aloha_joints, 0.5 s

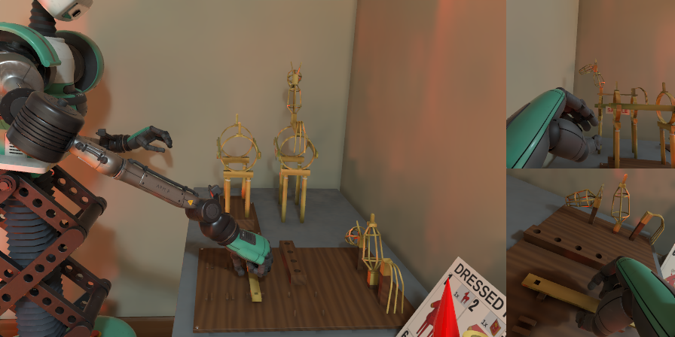R joints 72 59 -100 80 65 -16 49, 576 -295 29, 5 32 -95, 100 -6 3, 23, tips 15 20 124, 15 73 126, 6 44 74, -9 40 66, -21 39 59. L joints -51 1 23 131 149 -36 -94, 314 271 196, 79 -50 -35, -57 -38 -73, 13, tips 15 -33 124, 21 -61 125, 4 -61 125, -12 -62 122, -28 -63 109. Torso joints 253. Base. Camera 479 -1209 524, 9 96 -26, 100 -9 4
[-0.895, 0.014, 0.410, 2.280, 2.606, -0.626, -1.633, 0.14, 0.015, -0.033, 0.124, 0.021, -0.061, 0.125, 0.004, -0.061, 0.125, -0.012, -0.062, 0.122, -0.028, -0.063, 0.109, 1.257, 1.027, -1.747, 1.405, 1.133, -0.271, 0.850, 0.24, 0.015, 0.020, 0.124, 0.015, 0.073, 0.126, 0.006, 0.044, 0.074, -0.009, 0.040, 0.066, -0.021, 0.039, 0.059, 0.253, 0.000, 0.000, 0.000]

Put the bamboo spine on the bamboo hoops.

[-0.895, 0.015, 0.410, 2.281, 2.606, -0.625, -1.632, 0.14, 0.015, -0.032, 0.124, 0.021, -0.061, 0.125, 0.004, -0.061, 0.124, -0.012, -0.061, 0.122, -0.028, -0.063, 0.109, 1.269, 1.013, -1.783, 1.386, 1.121, -0.248, 0.875, 0.23, 0.015, 0.022, 0.124, 0.015, 0.072, 0.126, 0.006, 0.044, 0.075, -0.009, 0.040, 0.066, -0.021, 0.039, 0.059, 0.252, 0.000, 0.000, 0.000]
